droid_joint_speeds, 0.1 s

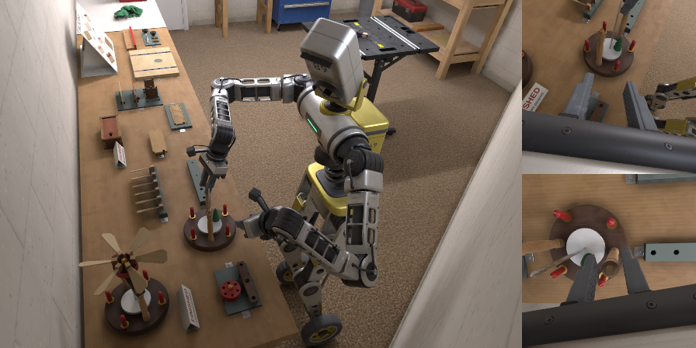R joints 85 22 -86 102 -112 86 68, 469 -21 163, 32 7 -95, 21 -98 0, 31. L joints 26 50 7 114 99 -97 143, 407 248 266, 25 -71 -66, -96 -29 -5, 38. Torso joints 467. Base. Camera 636 944 1101, -26 -70 -67, -95 31 5

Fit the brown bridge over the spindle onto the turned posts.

[0.12, 0.02, 0.14, -0.31, 0.23, 0.04, -0.26, 0.77, -0.17, 0.46, -0.64, -0.24, -0.39, 0.11, -0.74, 0.68, -0.004, 0.000, 0.000, 0.00]
